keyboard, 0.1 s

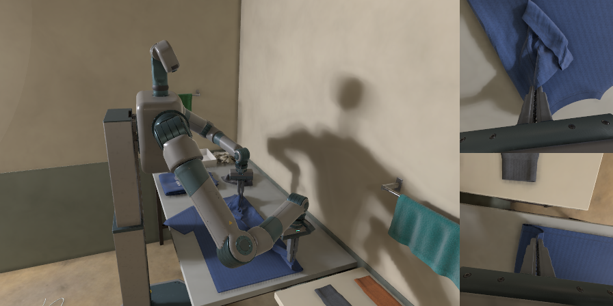R 271 847 1006, 0 100 0, -94 0 -34, 3. L 77 852 1523, 0 100 0, -100 0 -6, 3. Base. Camera 900, 1 36 93, 100 -2 0

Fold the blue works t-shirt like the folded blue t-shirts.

R> d5 r7 w2 L> d7 r5 w6 e1 z3
